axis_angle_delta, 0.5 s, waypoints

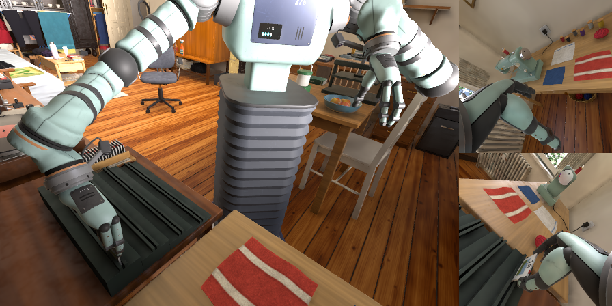R 524 -406 858, 0 0 -100, 73 68 0, 32, tips 12 8 104, 12 69 105, 5 36 62. L 389 113 1060, 0 0 -100, -100 0 0, 81, tips 13 10 103, 18 -89 104, 3 -90 105. Base. Camera 807 -256 1217, -84 15 -52, 13 99 7

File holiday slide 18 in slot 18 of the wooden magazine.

right position: 0.0 0.0 0.0; rotation: 0.52 -0.32 0.79 0.2; gripper: 1.6; thumb: 0.1 1.0 -0.1; index: 0.1 -1.0 -0.1; middle: 0.0 0.0 -0.5
left position: 0.0 0.0 0.0; rotation: -0.68 -0.73 0.02 0.1
base: 0.0 0.0 0.0
